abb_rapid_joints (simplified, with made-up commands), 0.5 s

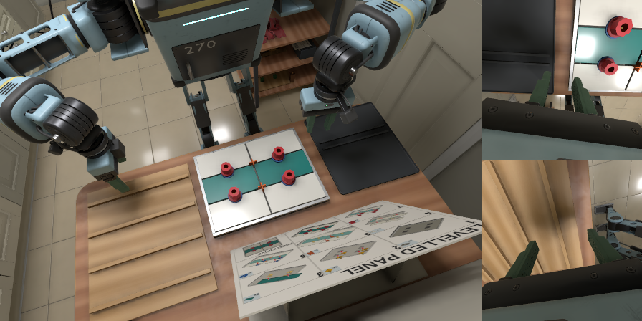R joints 116 74 -88 125 91 -91 -40, 400 -346 106, 1 1 -100, -100 0 -1, 81. L joints 125 43 -97 115 96 -86 -120, 449 175 121, 1 -1 -100, -20 -98 0, 36. Torso joints 419. Base. Camera 811 -108 701, -50 9 -86, 30 95 -7
T_ROB_R: MoveAbsJ [115.6,74.5,-88.1,124.7,91.0,-90.9,-39.7], v10, fine, tool0;
T_ROB_R: g_MoveTo 81.4;
T_ROB_L: MoveAbsJ [125.1,43.0,-96.9,114.9,96.0,-86.4,-120.3], v10, fine, tool0;
T_ROB_L: g_MoveTo 35.7;
Set_torso [419.2];
Set_base [0.0,0.0,0.0];

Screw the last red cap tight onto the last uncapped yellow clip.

T_ROB_R: MoveAbsJ [115.6,74.5,-88.1,124.7,91.0,-90.9,-39.6], v10, fine, tool0;
T_ROB_L: MoveAbsJ [124.8,46.7,-96.8,115.6,95.6,-87.0,-123.3], v50, fine, tool0;
Set_base [-0.1,-0.1,0.0];
